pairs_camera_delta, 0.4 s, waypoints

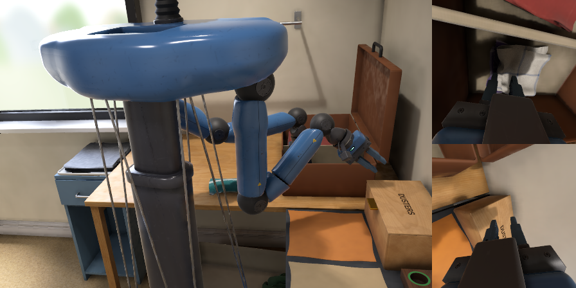R 518 65 1196, 82 56 10, 54 -73 -42, 29. L 357 103 1486, 23 91 35, 96 -15 -24, 28. Base. Camera 1516, -8 -92 -38

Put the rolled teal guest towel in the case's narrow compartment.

L: position x=-6 y=-18 z=-7 rotation rx=-0.2 ry=+0.0 rz=+0.1 | base forward=+0 left=+0 turn_left=+0.0
